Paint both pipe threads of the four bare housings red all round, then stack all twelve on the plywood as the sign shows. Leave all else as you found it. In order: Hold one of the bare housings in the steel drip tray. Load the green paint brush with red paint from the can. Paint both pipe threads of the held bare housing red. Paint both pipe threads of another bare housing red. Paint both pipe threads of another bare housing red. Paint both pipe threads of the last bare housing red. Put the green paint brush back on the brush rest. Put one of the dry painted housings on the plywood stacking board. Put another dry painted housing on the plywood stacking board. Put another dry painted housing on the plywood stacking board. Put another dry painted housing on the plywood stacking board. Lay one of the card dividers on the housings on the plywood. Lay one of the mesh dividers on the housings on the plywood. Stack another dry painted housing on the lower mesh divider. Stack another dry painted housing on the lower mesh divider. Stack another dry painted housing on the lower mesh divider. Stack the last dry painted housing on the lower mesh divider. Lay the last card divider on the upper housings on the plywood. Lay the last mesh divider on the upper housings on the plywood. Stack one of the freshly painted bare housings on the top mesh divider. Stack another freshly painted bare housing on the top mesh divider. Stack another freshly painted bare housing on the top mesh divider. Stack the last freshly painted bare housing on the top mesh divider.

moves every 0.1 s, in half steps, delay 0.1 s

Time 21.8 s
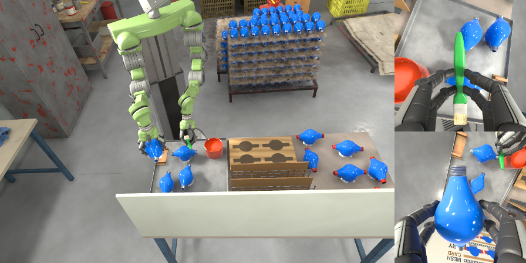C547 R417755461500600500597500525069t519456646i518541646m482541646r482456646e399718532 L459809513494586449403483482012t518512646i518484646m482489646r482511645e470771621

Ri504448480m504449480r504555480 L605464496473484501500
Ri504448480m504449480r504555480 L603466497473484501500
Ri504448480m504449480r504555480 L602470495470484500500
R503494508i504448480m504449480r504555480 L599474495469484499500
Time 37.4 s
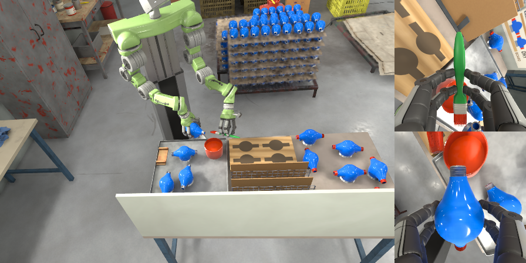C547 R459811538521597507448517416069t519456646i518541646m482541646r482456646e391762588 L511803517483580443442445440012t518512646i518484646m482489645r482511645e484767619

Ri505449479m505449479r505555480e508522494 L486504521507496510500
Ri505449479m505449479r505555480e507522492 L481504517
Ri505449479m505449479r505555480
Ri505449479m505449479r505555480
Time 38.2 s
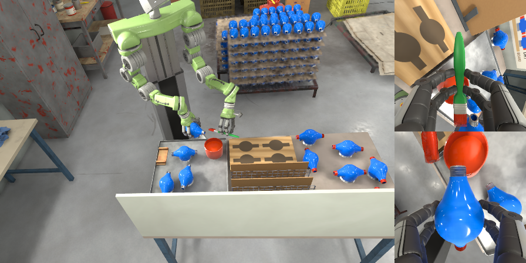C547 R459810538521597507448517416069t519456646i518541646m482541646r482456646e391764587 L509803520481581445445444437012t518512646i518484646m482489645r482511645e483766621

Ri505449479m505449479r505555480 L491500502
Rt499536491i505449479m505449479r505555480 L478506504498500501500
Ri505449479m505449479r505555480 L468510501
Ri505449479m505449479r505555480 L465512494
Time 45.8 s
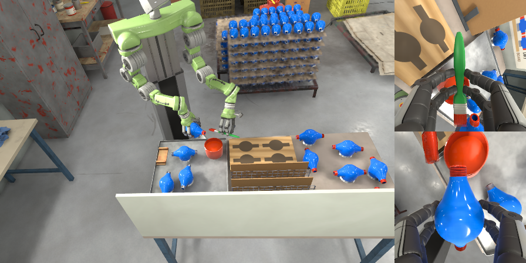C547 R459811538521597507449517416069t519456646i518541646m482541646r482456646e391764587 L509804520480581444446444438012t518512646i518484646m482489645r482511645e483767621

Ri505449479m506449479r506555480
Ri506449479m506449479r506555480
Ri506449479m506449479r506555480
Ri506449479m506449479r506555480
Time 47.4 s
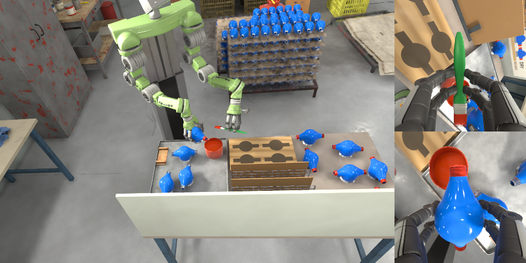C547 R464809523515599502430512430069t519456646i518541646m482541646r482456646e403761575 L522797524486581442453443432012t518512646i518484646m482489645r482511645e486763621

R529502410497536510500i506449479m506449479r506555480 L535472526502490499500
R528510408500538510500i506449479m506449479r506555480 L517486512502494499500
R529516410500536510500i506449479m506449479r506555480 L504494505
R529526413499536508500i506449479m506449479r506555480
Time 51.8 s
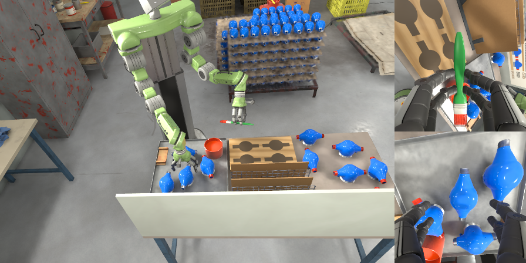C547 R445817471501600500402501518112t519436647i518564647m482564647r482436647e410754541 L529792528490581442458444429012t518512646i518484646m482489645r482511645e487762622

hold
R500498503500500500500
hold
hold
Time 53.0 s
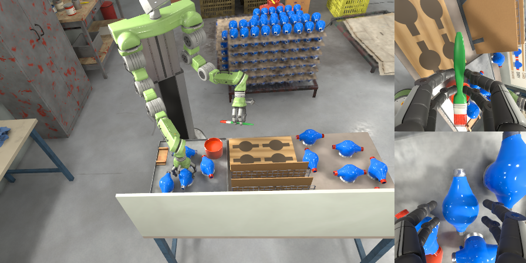C547 R444831471500600501402499520082t519450647i518548647m482547647r482452647e411758539 L529792528490581442458444429012t518512646i518484646m482489645r482511645e487762622

R500530503t500507500i500495500m500500499r500504500
R500514503t500508500i500501500m500501500r500499500
Rt500497500i500498500m500498500r500501500
R500502503t500510499i500477497m500476497r500523497
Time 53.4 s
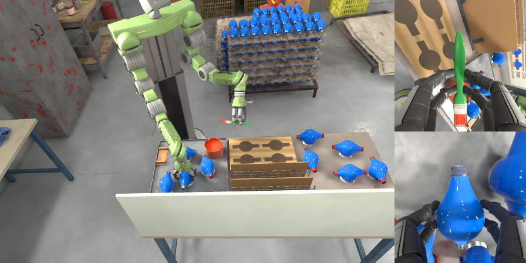C547 R444837471500600500402500520074t519456647i518546647m482546646r482455647e411760539 L529792528490581442458444429012t518512646i518484646m482489645r482511645e487762622

Rt500525496i500456489m500456489r500542489
Rt500537491i500445480m500445480r500555479
Ri500447480m500448480
hold
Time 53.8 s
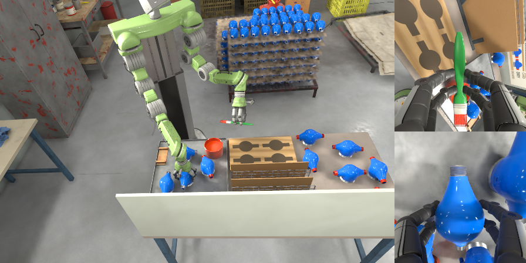C547 R444837471500600500402500520070t519456646i518542647m482541646r482456647e411760539 L529792528490581442458444429012t518512646i518484646m482489645r482511645e487762622

Rm500449481r500555479
R498498501
hold
hold
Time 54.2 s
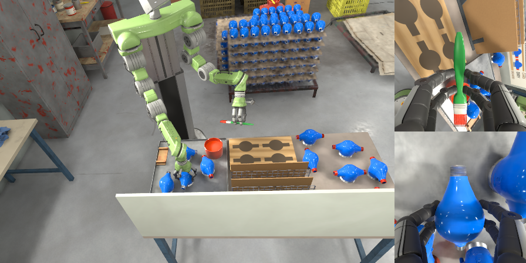C547 R444837471500600500402500520070t519456646i518542646m482541646r482457647e411760539 L529792528490581442458444429012t518512646i518484646m482489645r482511645e487762622

L493490498499502496500
L485480494498506491500
L470474487496512485500
L457474480493516478500
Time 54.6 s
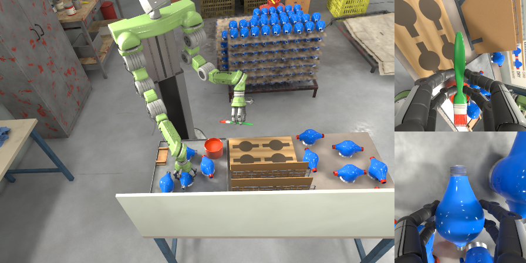C547 R444837471500600500402500520070t519456646i518542646m482541646r482457647e411760539 L527790527492581442453445431012t518512646i518484646m482489645r482511645e485762622

L447478473491520472500
L440484470491522469500
L440490470490522470500
R498496501 L440496470488520471500
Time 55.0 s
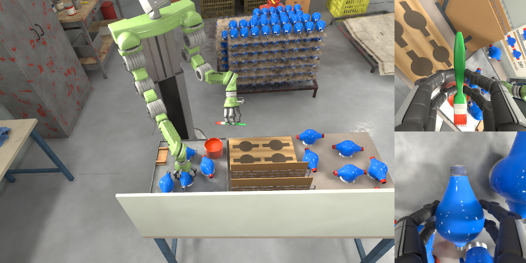C547 R444837471500600500402500520070t519456646i518542646m482541646r482457647e411760539 L515786520501578437431455444012t518512646i518484646m482489645r482511645e480764624

R500482503 L439504469487520472500
R500464503 L439512469487522472500
R502446506499496498500 L441524472484522472500
R503438518499492498500 L447534477483520475500
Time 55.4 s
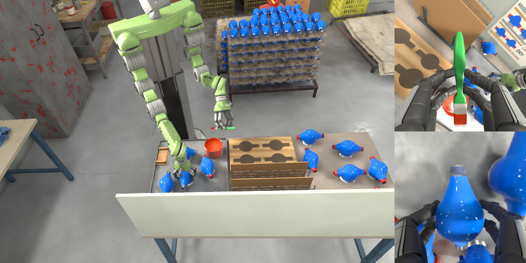C547 R444833471500600500402500520070t519456646i518542647m482541646r482457647e410759540 L504788514505572431417464457012t518512646i518484646m482489645r482511645e476769627

R507432535496482498500e498494511 L459546483487516480500e489536518
R510428550496472498500 L472552489489512486500
R514430565495466496500 L483560498494506492500
R516436574496462495500 L491568504498502497500
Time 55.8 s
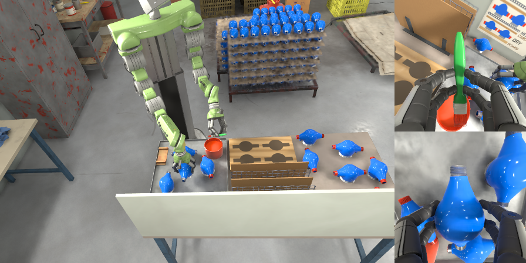C547 R446821478502600498400502505070t519456646i518542647m482541646r482457647e408760550 L496798509507565424409473469012t518512646i518484646m482489645r482511645e474775631

R516442578498462494500 L493572508
R516448581498460494500 L494574509
R517454582498460494500 L496562508
R517458582498462494500 L498542507
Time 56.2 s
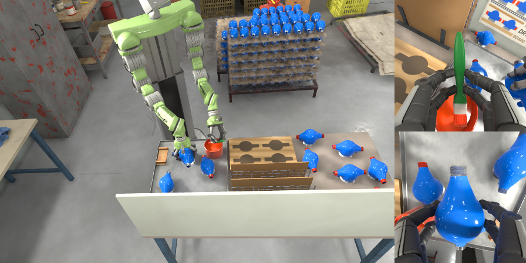C547 R450809496508600496404506474070t519456646i518542647m482541646r482457647e404760563 L495814511507565424409474469012t518512646i518484646m482489645r482511645e473779634

R517464582500462493500 L498504504
R517468582500460493500 L500472500
R516474581500460493500 L503446498
R517478582500460493500 L506436498500500503500
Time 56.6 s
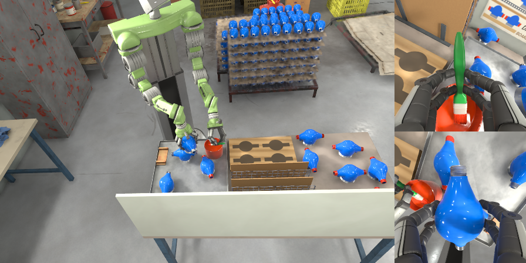C547 R453803511513599497413510451070t519456646i518542647m482541646r482457647e400760574 L495813511507564424409473469012t518512646i518484646m482489645r482511645e474778633

R516484581501462492500 L512442499503498508500
R516490578502462493500 L517456502507494512500
R517502575502462493500 L523470507510490520500
R515510569502462493500 L528486511514488525500
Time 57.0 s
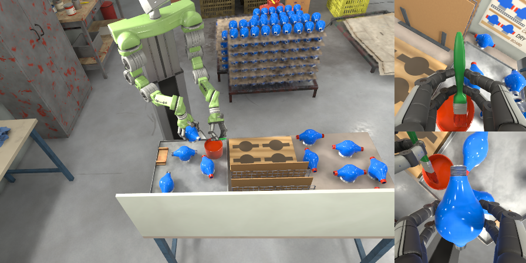C547 R457802529518598502433514427070t519456646i518542647m482541646r482457647e395761582 L499802511504568427413467465012t518512646i518484646m482489645r482511645e475775629

R510522556502468493500 L532496513515488529500
R506526538502476496500 L534500515516488531500
R504530525502486499500 L534500515517486532500
R501526512 L534502515519486531500
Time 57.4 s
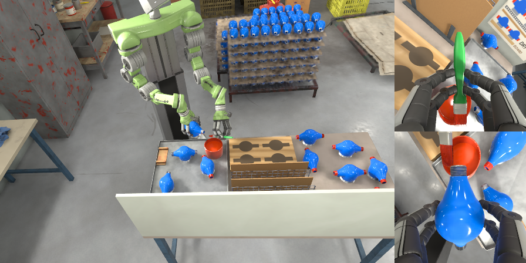C547 R459807537520598507447517417069t519456646i518542647m482541646r482457647e393764586 L504802513496575434423455454012t518512646i518484646m482489645r482511645e479771624

R499516506 L532502516516486531500
Re500518500 L529500515515488529500
Rt499535491i501448480m501449480r501555478 L519502518514490525500
Ri501448480m501449480r501555479 L507502520512492519500
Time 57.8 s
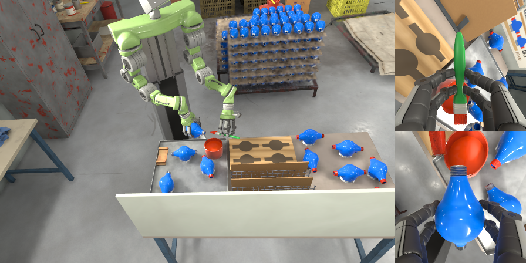C547 R459810538520598507448517416069t519456646i518542647m482541646r482457647e392766586 L511802517483580442441445441012t518512646i518484646m482489645r482511645e484767619

Ri501448480m501449480r501555479 L491504522507494512500
Ri501448480m501449480r501555479 L482502519
Ri501448480m501449480r501555479 L484500512
Ri501448480m501449480r501555479
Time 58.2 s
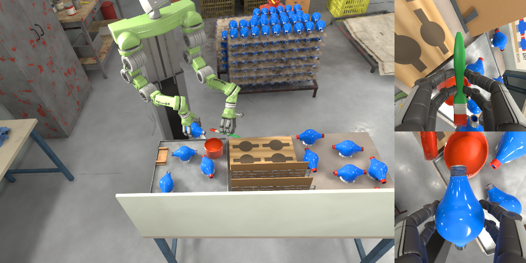C547 R459810538520598507448517416070t519456646i518542647m482541646r482457647e392766586 L509803520480581444445444438012t518512646i518484646m482489645r482511645e483767621

Ri501448480m501449480r501555479
R498496501i501448480m501449480r501555479
Ri501448480m501449480r501555479
Ri501448480m501449480r501555479
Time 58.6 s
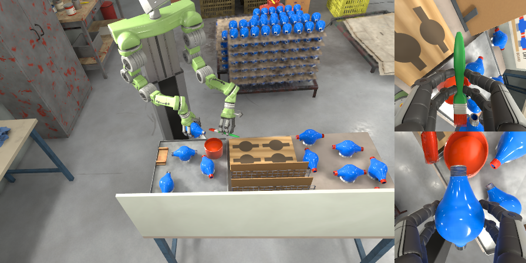C547 R459810538520598507448517416070t519456646i518542647m482541646r482457647e392766586 L509804520480581444445444438012t518512646i518484646m482489645r482511645e483767621

Ri501448480m501449480r501555479
Ri501448480m501449480r501555479
Ri501448480m501449480r501555479
Ri502448480m501449480r501555479
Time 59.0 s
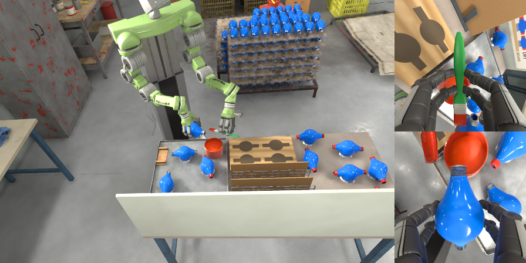C547 R459810538520598507448517416070t519456646i518542647m482541646r482457647e392766586 L509803520480581444445444438012t518512646i518484646m482489645r482511645e483767621

Ri502448480m502449480r501555479
Ri502448480m502449480r502555479
Ri502448480m502449480r502555479
Ri502448480m502449480r502555479 L490500503
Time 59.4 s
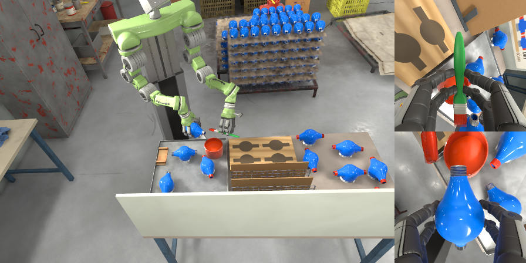C547 R459810538520598507448517416070t519456646i518542647m482541646r482457647e392766586 L509803520480581444445444438012t518512646i518484646m482489645r482511645e483767621

Ri502448480m502449480r502555479 L477506503501498502500
Ri502448480m502449480r502555479 L469510499
Ri502448480m502449480r502555479 L467510493
Ri502448480m502449480r502555479 L472512486
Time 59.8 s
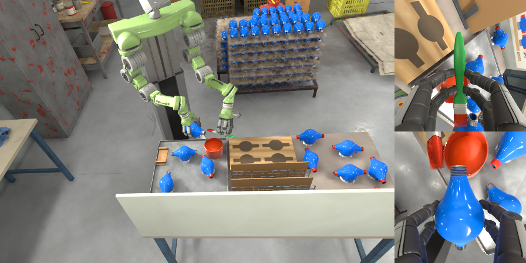C547 R459810538520598507448517416070t519456646i518542647m482541646r482457647e392766586 L504805519480581445446444437012t518512646i518484646m482489645r482511645e481767622

Ri502448480m502449480r502555479 L481516485
Ri502448480m502449480r502555479 L492516486
Ri502448480m502449480r502555479 L496510488
Ri502448480m502449480r502555479 L499504488
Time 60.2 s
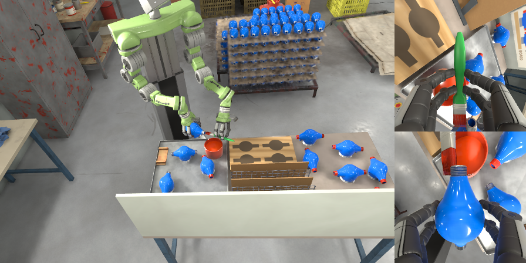C547 R459810538521598507448517417069t519457646i518542646m482541646r482457647e392766586 L501809516480581445446444437012t518512646i518484646m482488645r482510645e481768620

Ri502448480m502449480r502555479 L499500488
Ri502448480m502449480r502555479 L499496488
Ri502448480m502449480r502555479 L494494489
Ri502448480m502449480r502555478 L486488485
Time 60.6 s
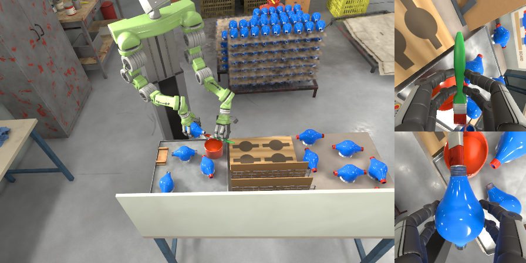C547 R459810538521598507448517416069t519457646i518542646m482541646r482457647e392766586 L501809513480581445446444437012t518512646i518484646m482489646r482510645e482768618

Ri502448480m502449480r502555478 L479480479
Ri502448480m502449480r502555479 L476474475
Ri502448480m502449480r502555479 L481476479
Ri502448480m502449480r502555479 L483480488
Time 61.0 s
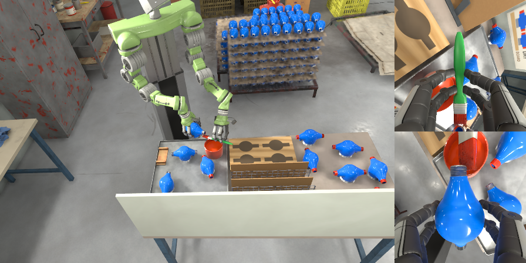C547 R459810538520598507448517416069t519457646i518542646m482541646r482457647e392766586 L497805509480581445446444437012t518512646i518484646m482489645r482511645e482766614

Ri502448480m502449480r502555479 L486482498
Ri502448480m502449480r502555478 L489484506
Ri502448480m502449480r502555479 L494484509
Ri502448480m502449480r502555479 L497482512
